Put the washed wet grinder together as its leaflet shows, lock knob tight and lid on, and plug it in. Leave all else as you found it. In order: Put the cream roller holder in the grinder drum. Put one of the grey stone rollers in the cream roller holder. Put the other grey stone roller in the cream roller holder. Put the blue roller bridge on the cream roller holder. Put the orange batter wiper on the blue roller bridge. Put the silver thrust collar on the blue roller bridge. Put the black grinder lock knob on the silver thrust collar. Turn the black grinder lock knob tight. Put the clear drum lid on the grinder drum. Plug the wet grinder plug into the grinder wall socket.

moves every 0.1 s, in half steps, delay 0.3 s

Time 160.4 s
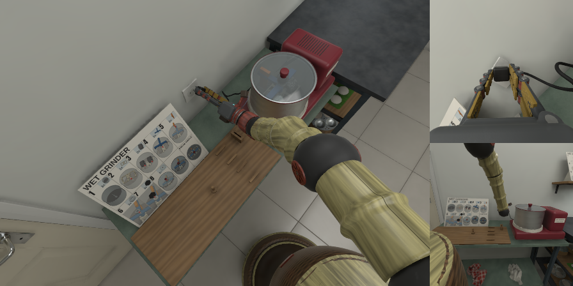C566 R471688391426507567540584536040e542600282

R498508494474508533500
R499504496484506519500
R499500496493502510500
R499496496498500504500
R500496497
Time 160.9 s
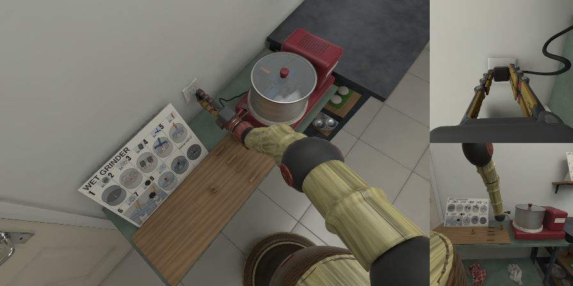C566 R470693389431500573504600504040e538606283

Re502512489
hold
hold
hold
hold
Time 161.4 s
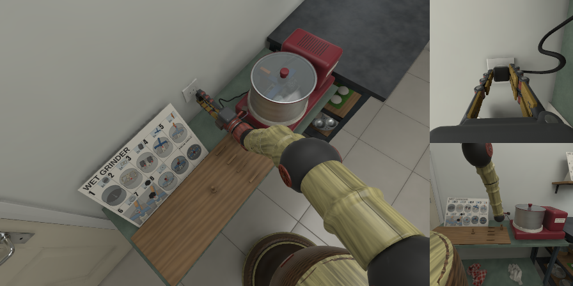C566 R470694389432500573500600500040e538606283

hold
hold
hold
R502496499
hold
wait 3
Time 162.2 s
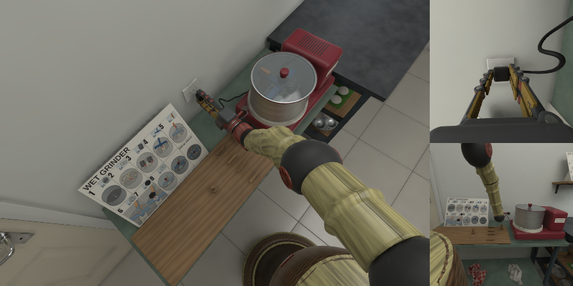C566 R470694389432500573500600500040e538607283

R500494500498500501500
R498492501
R496492505
R493494505
R492494506
R491494504
R491494504
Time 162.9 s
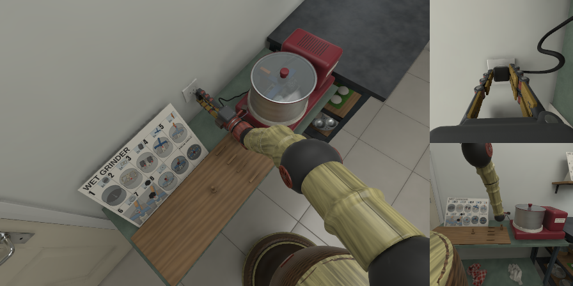C566 R470693390432500573500600500040e538606283

R492496503
R500496497
hold
hold
hold
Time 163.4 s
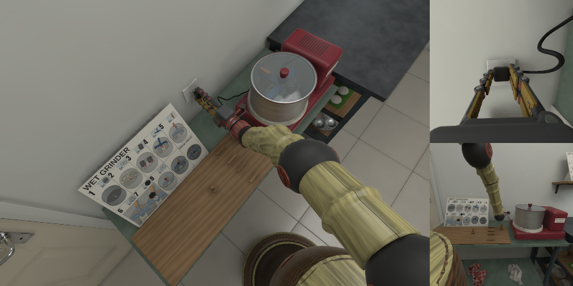C566 R468693392432500573500600500040e537607284

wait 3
R497496495
R492496496
R490496493
R487494492
R487494495
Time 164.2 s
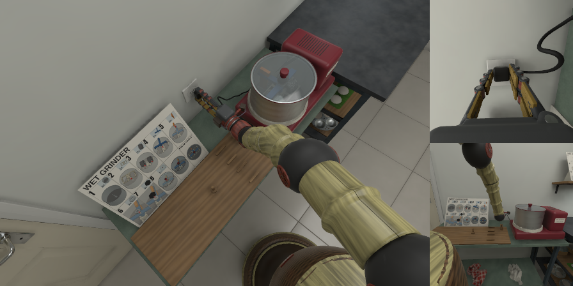C566 R468693392432500573500600500040e537607283

R486494498
R488494501
R487492499
R486492500
R487492502502498499500
